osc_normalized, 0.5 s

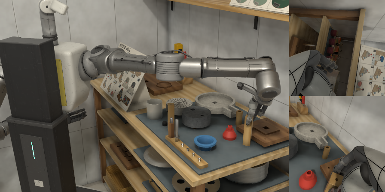R 71 -870 921, 5 27 -96, 99 -17 0, 23, tips 15 30 134, 26 69 136, 7 70 135, -11 43 69. L 294 62 749, 20 -85 49, -84 11 53, 104, tips 9 10 133, 25 -112 135, 6 -113 135, -11 -113 131. Base. Camera -1194 -910 1520, 87 33 -37, 34 -94 -3

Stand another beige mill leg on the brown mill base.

[0.020, 0.015, 0.114, 0.000, 0.000, 0.000, 0.85, 0.001, -0.006, 0.003, -0.003, -0.007, -0.003, 0.000, 0.000, 0.000, 0.000, 0.007, -0.030, 0.000, 0.000, 0.000, 0.000, 0.000, 0.000, -1.00, 0.000, 0.000, 0.000, 0.000, 0.000, 0.000, 0.000, 0.000, 0.000, 0.000, 0.000, 0.000, 0.000, 0.000, 0.000]
